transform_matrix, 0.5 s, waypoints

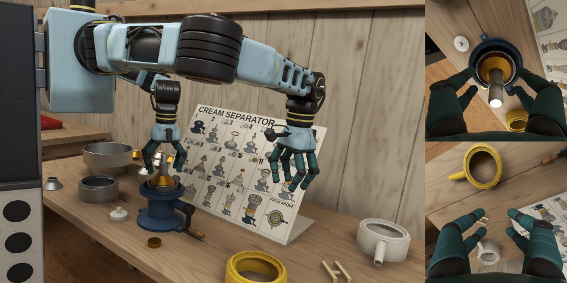R 451 -415 230, 0 1 -100, 0 100 1, 37, tips 19 -26 132, 19 27 131, -19 26 131, -19 -25 131. L 264 -87 174, 0 -1 -100, 99 -11 0, 67, tips 18 42 130, 19 -42 131, -19 -42 131, -19 41 131. Base. Camera -76 -939 473, 49 84 -22, 87 -49 9
right matrix: -1.000 -0.003 0.000 0.451 -0.003 1.000 0.006 -0.415 0.000 0.006 -1.000 0.230; gripper: 0.037; thumb: 0.019 -0.026 0.132; index: 0.019 0.027 0.131; middle: -0.019 0.026 0.131; ring: -0.019 -0.025 0.131
left matrix: 0.111 0.994 0.004 0.264 0.994 -0.111 -0.006 -0.087 -0.006 0.004 -1.000 0.174; gripper: 0.067; thumb: 0.018 0.042 0.130; index: 0.019 -0.042 0.131; middle: -0.019 -0.042 0.131; ring: -0.019 0.041 0.131
base: 0.000 0.000 0.000

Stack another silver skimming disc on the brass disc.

right matrix: -1.000 -0.003 0.000 0.451 -0.003 1.000 0.006 -0.416 0.000 0.006 -1.000 0.230; index: 0.019 0.026 0.131; ring: -0.019 -0.026 0.131
left matrix: 0.046 0.999 0.000 0.286 0.999 -0.046 0.003 -0.025 0.003 0.000 -1.000 0.243; gripper: 0.066; thumb: 0.019 0.041 0.131; index: 0.019 -0.041 0.131; middle: -0.019 -0.041 0.131
